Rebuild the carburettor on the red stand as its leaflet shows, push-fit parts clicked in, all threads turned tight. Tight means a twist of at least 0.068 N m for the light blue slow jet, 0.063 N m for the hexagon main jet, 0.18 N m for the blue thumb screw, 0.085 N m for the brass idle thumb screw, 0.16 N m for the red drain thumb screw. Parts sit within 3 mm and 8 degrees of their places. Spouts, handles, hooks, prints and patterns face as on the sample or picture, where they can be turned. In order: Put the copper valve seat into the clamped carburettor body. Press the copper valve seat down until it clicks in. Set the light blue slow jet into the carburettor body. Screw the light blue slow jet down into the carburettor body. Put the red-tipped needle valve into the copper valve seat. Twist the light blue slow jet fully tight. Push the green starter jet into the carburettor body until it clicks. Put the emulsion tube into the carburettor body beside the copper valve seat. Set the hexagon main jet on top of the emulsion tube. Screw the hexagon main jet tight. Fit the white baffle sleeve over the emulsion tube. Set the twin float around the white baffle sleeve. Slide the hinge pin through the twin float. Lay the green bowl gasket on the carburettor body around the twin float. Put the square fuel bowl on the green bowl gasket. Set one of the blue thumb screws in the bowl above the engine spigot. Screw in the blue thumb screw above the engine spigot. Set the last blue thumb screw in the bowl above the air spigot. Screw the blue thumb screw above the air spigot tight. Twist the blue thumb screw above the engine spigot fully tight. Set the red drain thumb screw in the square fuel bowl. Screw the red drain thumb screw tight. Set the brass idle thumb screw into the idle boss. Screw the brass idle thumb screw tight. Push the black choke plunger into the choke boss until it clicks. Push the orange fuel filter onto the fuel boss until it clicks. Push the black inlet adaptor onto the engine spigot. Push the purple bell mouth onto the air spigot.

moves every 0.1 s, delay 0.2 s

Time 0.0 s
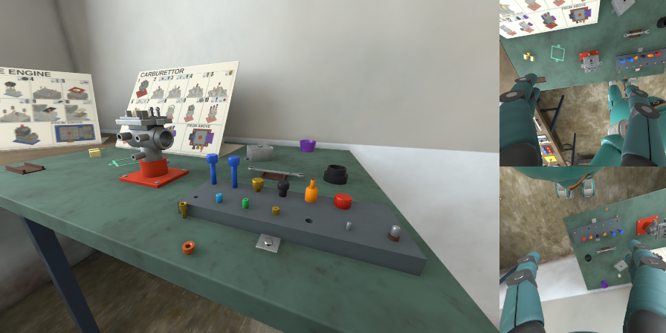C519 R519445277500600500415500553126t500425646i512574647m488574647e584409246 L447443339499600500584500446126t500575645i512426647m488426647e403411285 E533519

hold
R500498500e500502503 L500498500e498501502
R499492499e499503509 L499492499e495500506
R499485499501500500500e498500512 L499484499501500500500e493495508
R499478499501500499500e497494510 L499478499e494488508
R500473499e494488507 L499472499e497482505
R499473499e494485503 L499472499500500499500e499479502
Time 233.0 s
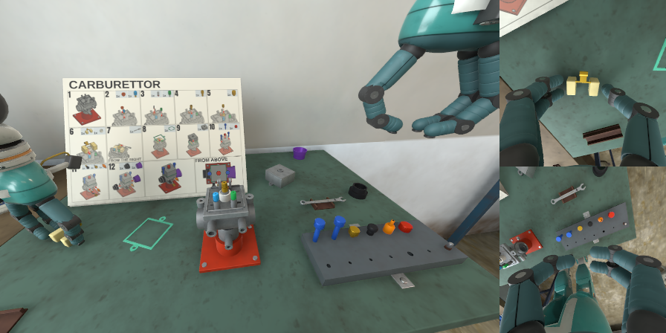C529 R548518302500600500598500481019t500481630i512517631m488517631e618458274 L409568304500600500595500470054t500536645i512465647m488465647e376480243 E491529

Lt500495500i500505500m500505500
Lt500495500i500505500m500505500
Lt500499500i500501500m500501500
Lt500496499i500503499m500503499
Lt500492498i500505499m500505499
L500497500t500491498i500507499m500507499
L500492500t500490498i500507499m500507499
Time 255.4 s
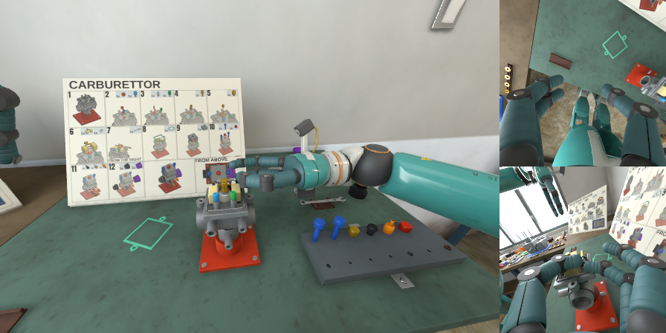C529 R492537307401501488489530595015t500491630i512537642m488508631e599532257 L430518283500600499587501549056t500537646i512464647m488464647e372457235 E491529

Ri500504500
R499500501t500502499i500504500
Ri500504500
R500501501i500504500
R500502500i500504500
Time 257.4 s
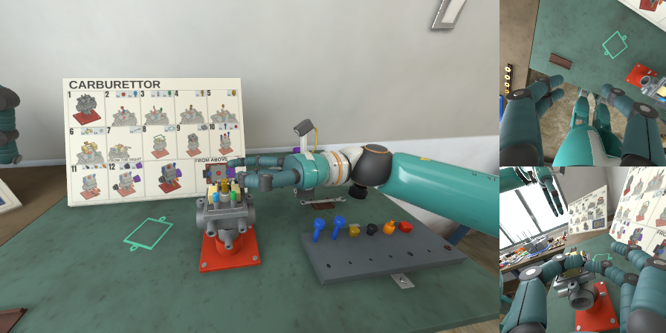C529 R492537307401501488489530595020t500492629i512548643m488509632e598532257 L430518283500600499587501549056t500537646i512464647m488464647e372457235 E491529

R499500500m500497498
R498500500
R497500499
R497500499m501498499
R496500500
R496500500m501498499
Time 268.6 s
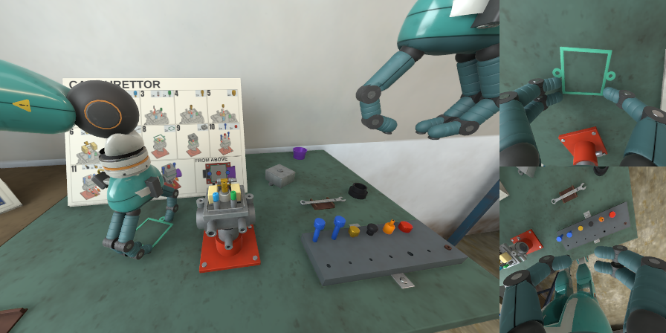C529 R548518302499600500598501481030t500476629i512523631m488523630e618459274 L452571307501600500526500597056t500537635i512464636m488464636e396490262 E491529

hold
hold
L500503500t500497496i500504497m500503496
L500504500t500497499i500503500m500502500
Lt500495499i500504500m500503500
Lt500496500i500503500m500503500
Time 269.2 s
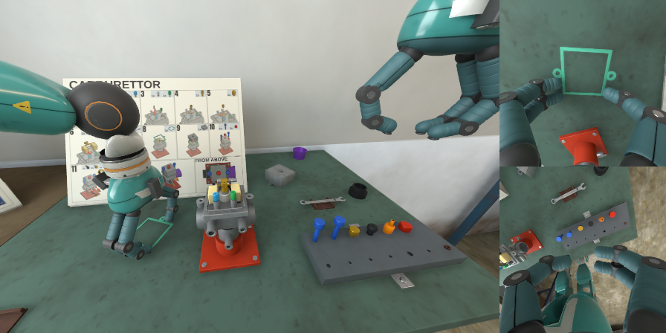C529 R548518302499600500598501481030t500476629i512523631m488523630e618460274 L452572307500600501527499596053t500536633i512465634m488466634e396490262 E491529

hold
hold
L500501501t500499499i500502499m500501499
Lm500501499
Li500501499
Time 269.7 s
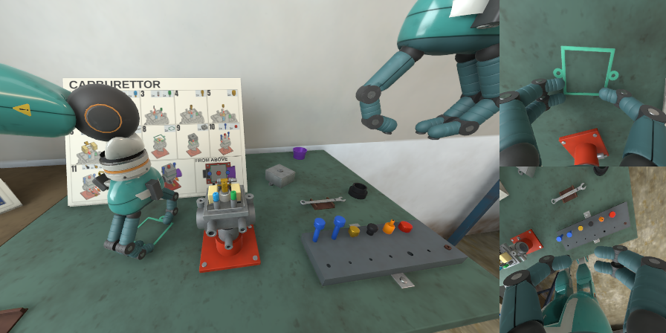C529 R548518302499600500598501481030t500476629i512523631m488523630e618459274 L452572307500600501527499596046t500531633i512468634m488469634e396490262 E491529

Lt500499499i500501499m500501499
Lt500503499i500498498m500498498
L500499500
L500497500
L500495500i500499500
L500494500m500499500
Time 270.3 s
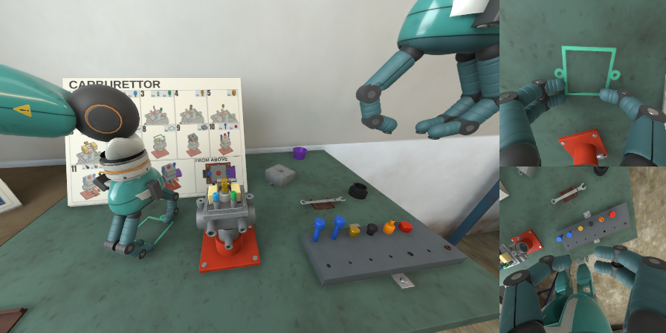C529 R548518302499600500598501481030t500476629i512523631m488523630e618459274 L452572307501600501527499596047t500532631i512469632m488469632e396490262 E491529

L500492500
L500490500
L500489499
L500489499
L500492500
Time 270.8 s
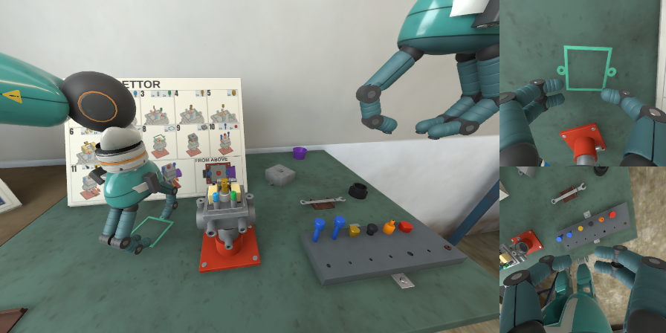C529 R548518302499600500598501481030t500476629i512523631m488523630e618459274 L452568307501600501527499596049t500534631i512467632m488467631e396488262 E491529

hold
hold
L502482499499503501500
L505464498500507501500
L510457498500512500500
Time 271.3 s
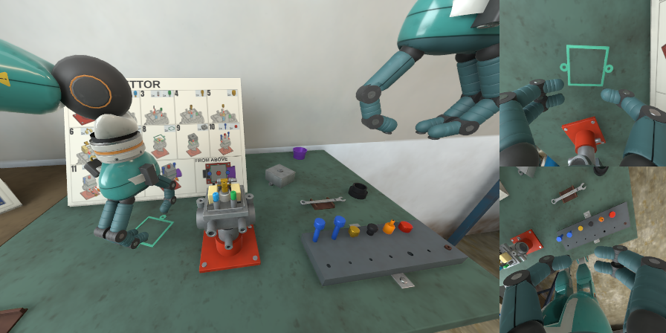C529 R548518302499600500598501481030t500476629i512523631m488523630e618459274 L452565307501600501527499596049t500534631i512467632m488467631e395486262 E491529

L515463495499515500500
L522467493500520500500
L529471490500525500500
L532475489500528501500
L534476489500529501500
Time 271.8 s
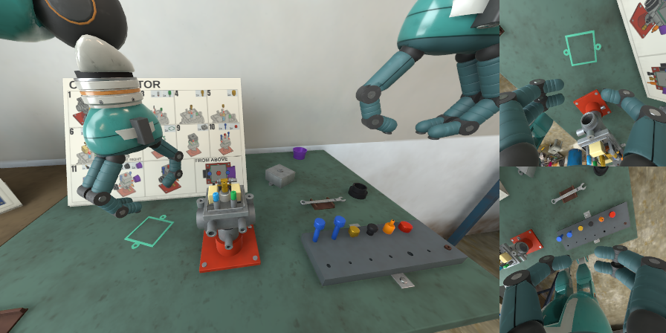C529 R548518302499600500598501481030t500476629i512523631m488523630e618459274 L459545305500600501549499587049t500534631i512467632m488467631e396476264 E491529

L534477490500529500500
L535477489499530500500
L535478489499529500500
L534481490500528500500
L527495492500522500500
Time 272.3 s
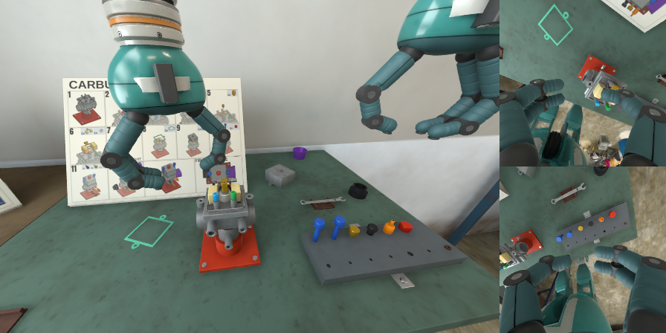C529 R548518302499600500598501481030t500476629i512523631m488523630e618459274 L477532299500600500587500548049t500534631i512467632m488467631e408470272 E491529

L518511494500515500500
L509518497500508499500
L503516499
L500509500500500500500
L500503499
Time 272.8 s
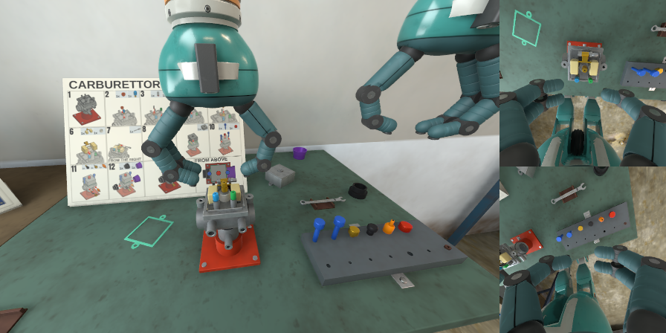C529 R548518302499600500598501481030t500476629i512523631m488523630e618459274 L489531295500600500599500515049t500534631i512467632m488467631e417470276 E491529

hold
hold
hold
L486495505500485500500t500503504i500497504m500497504
L471492510500470500500
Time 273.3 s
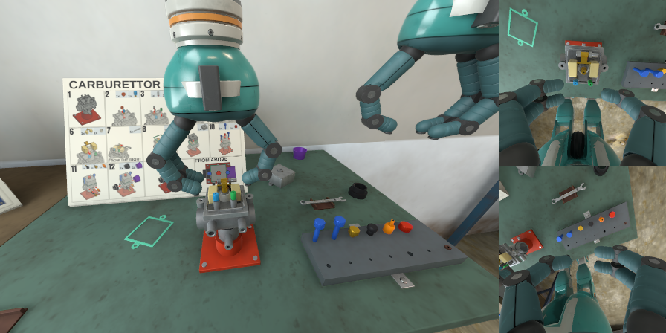C529 R548518302499600500598501481030t500476629i512523631m488523630e618459274 L490534295500600500599500515049t500534631i512467632m488467631e418472276 E491529

L462500512500465500500
L459512513499465500500e470502486
L458518514499464499500m500500501
L459519514500464500500
L460522513500466500500
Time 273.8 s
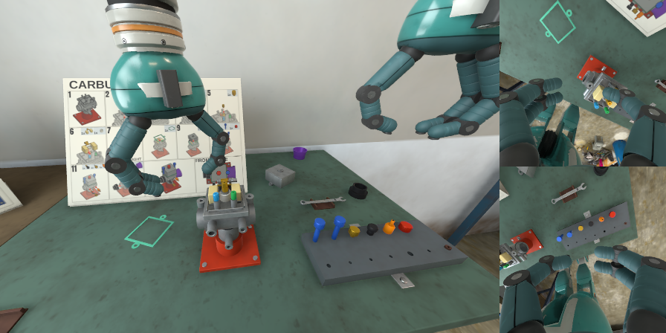C529 R548518302499600500598501481030t500476629i512523631m488523630e618459274 L473535301500600500577500564055t500537635i512464635m488464635e406471271 E491529

L464525512500470500500
L472533509500476500500
L482539506500485500500
L489539504500491500500
L495534502
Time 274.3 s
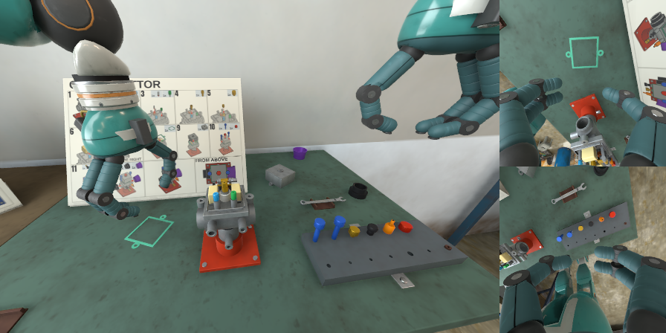C529 R548518302499600500598501481030t500476629i512523631m488523630e618459274 L454550306501600500532500595055t500537635i512464635m488464636e395477263 E491529

L498526501501499501500
L499519500
L501509500500500500500
hold
L500500500
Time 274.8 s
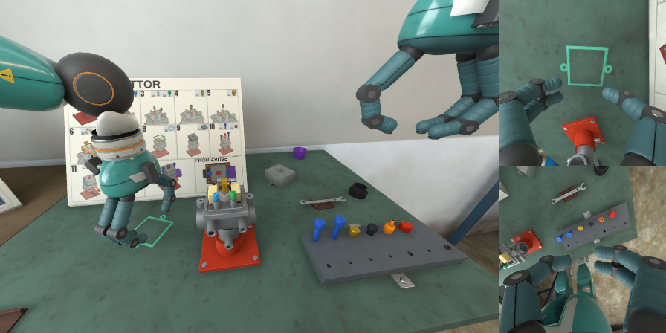C529 R548518302499600500598501481030t500476629i512523631m488523630e618459274 L452565307500600500527500596055t500537635i512464635m488464636e395486262 E491529

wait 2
L500501500
L500503501501499500500
L500505502
L500505502500499500500
L500505502
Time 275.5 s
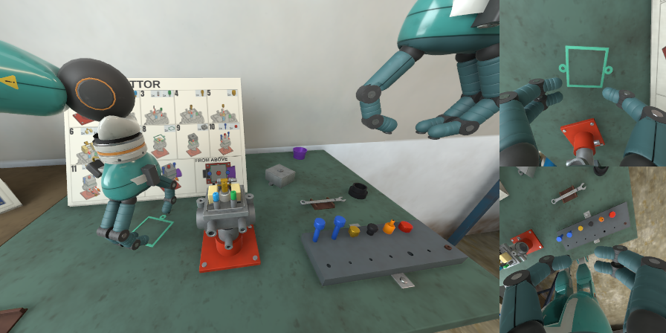C529 R548518302499600500598501481030t500476629i512523631m488523630e618459274 L452566307500600501526499597055t500537635i512464635m488464636e396487262 E491529

L500505501
L500505501
L500505501
L500505500
L500505500
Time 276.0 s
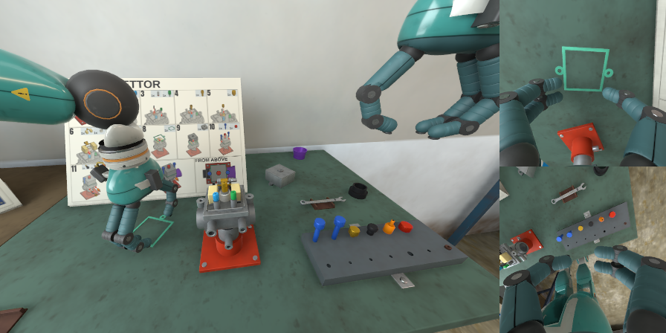C529 R548518302499600500598501481030t500476629i512523631m488523630e618459274 L452569308500600500525500597055t500537635i512464635m488464636e396489262 E491529

L500504500
L500503500
L500503500
L500503500
L500502500
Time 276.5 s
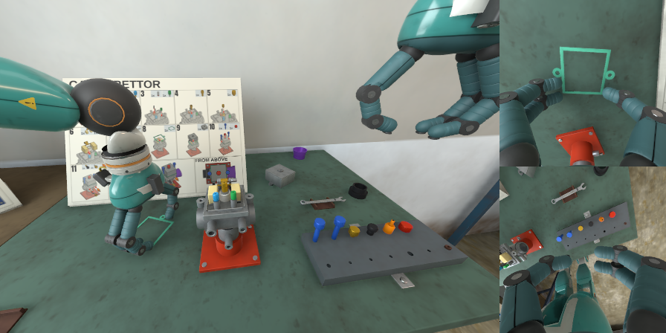C529 R548518302499600500598501481030t500476629i512523631m488523630e618459274 L452571308500600500525500597055t500537635i512464635m488464636e397490262 E491529

L500502500
L500503500
L500499500
L500499500t500501500
hold
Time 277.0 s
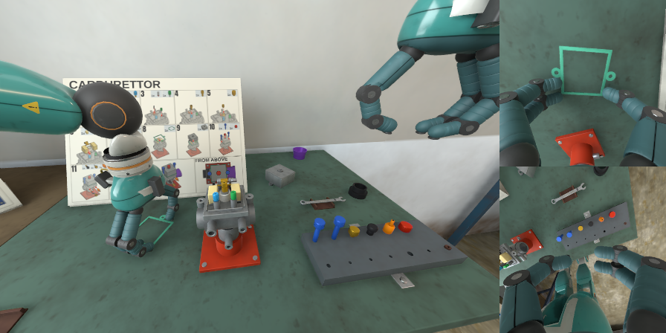C529 R548518302499600500598501481030t500476629i512523631m488523630e618459274 L452572308500600500525500597055t500537635i512464635m488464636e397490262 E491529

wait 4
L500501500
L500502500
L500502500501499500500
L500500500500500500500
hold
hold
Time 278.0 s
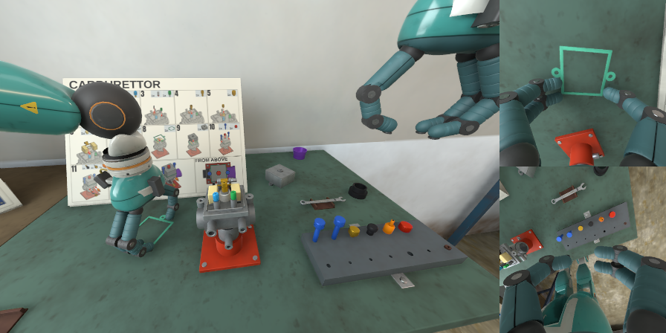C529 R548518302499600500598501481030t500476629i512523631m488523630e618459274 L452572308500600501525499597056t500537635i512464635m488464636e397490262 E491529

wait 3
L500502500501499500500
L500503499
hold
Li500499501
Lm500499501
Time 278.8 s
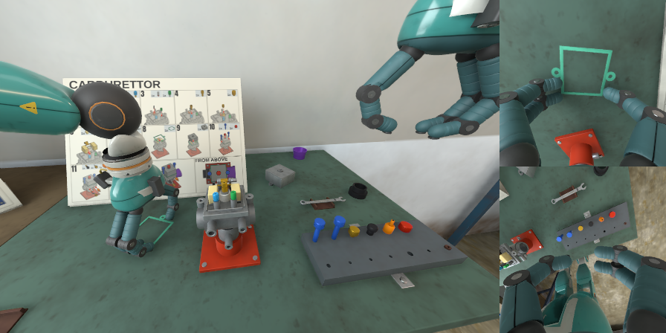C529 R548518302499600500598501481030t500476629i512523631m488523630e618459274 L452572308500600501525499597056t500537635i512465635m488464635e397490262 E491529

hold
Lt500497498i500502497m500502497
L500503500t500497499i500501500m500501500
L500503500500500500500t500495499i500503500m500503500
L500503500t500495499i500503500m500503500
hold
Lm500504499
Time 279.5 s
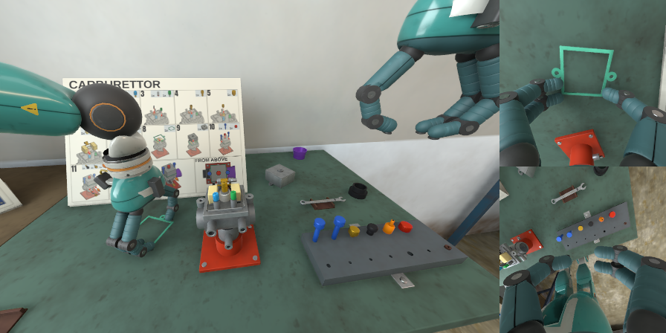C529 R548518302499600500598501481030t500476629i512523631m488523630e618459274 L452572308500600501525499597052t500535634i512466634m488466634e397491262 E491529

hold
Li500504499
hold
hold
L500501500t500497499i500502499m500503499
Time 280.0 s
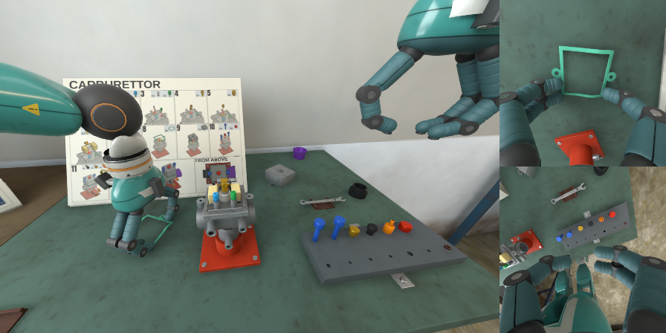C529 R548518302499600500598501481030t500476629i512523631m488523630e618460274 L452572308500600501525499597052t500535633i512466634m488466634e397491262 E491529

L500499500m500502500
L500497500t500498500i500501500
L500494500m500501499
L500491500t500499500i500501500m500501499
L500489500
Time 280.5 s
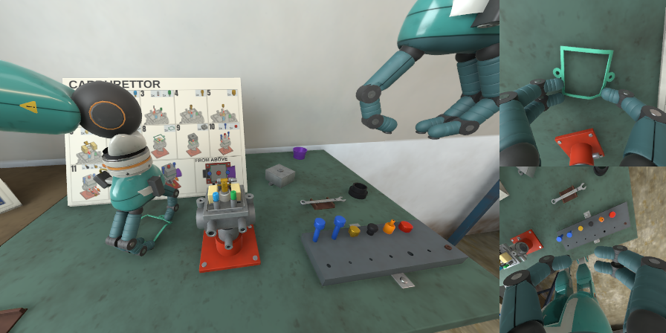C529 R548518302499600500598501481030t500476629i512523631m488523630e618459274 L452571308500600501525499597050t500534633i512467633m488467634e397490262 E491529

L500489500i500501499
L500489500t500499499
L500493500
hold
L500500500
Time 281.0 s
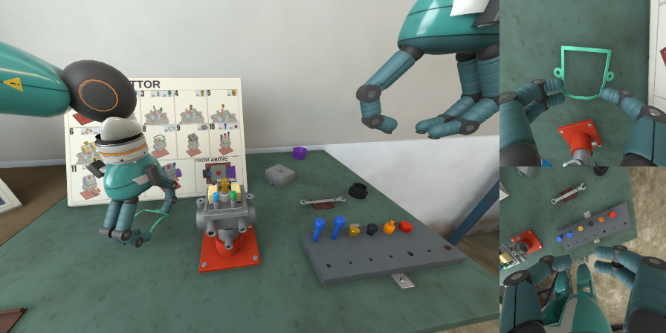C529 R548518302499600500598501481030t500476629i512523631m488523630e618459274 L452565308500600501524499597050t500534633i512467633m488467633e396487262 E491529

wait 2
L502482499500504500500
L505465498500508500500
L510458497500512500500
L515462494499515500500
L523466492499521500500
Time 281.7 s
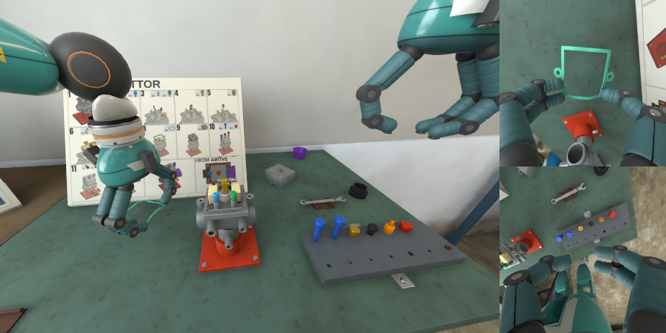C529 R548518302499600500598501481030t500476629i512523631m488523630e618459274 L453557308500600501530499595050t500534632i512467633m488467633e395483262 E491529

L529471489499526500500
L532474488500528500500
L534476488500529500500
L534477488500530501500
L534477488500530500500
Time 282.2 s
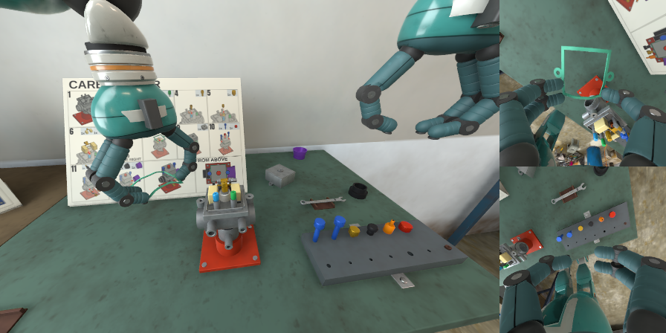C529 R548518302499600500598501481030t500476629i512523631m488523630e618459274 L466540303500600500566500575050t500534632i512467633m488467633e400474267 E491529

L535477488499530500500
L533481488499528500500
L527496491500522500500
L519511494500515500500
L510518497500508499500
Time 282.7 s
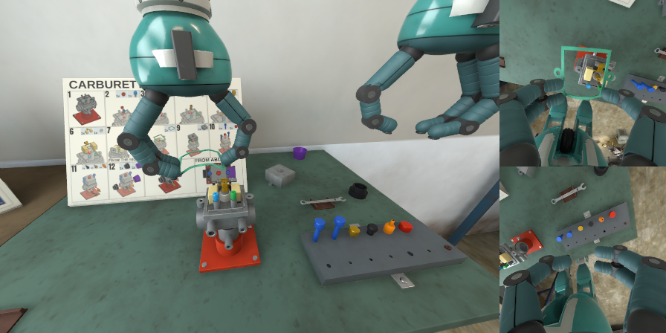C529 R548518302499600500598501481030t500476629i512523631m488523630e618459274 L486527296500600500597500525050t500534632i512467633m488467633e416468275 E491529

L503516499500503499500
L500509500
hold
L500500500
hold
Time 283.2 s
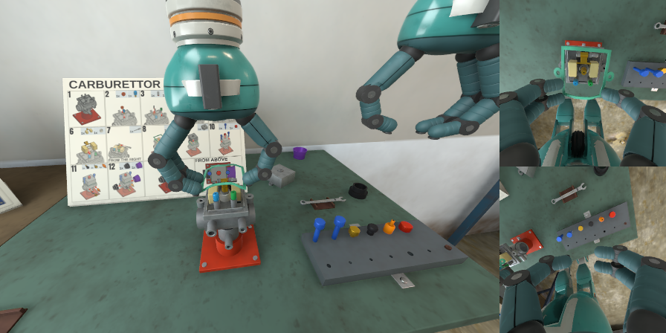C529 R548518302499600500598501481030t500476629i512523631m488523630e618459274 L490534295500600499599500514050t500534632i512467633m488467633e418472276 E491529

hold
L499501500502499501500
L500503500505498501500
L500505500506498501500
L500505500504499500500
L500505500
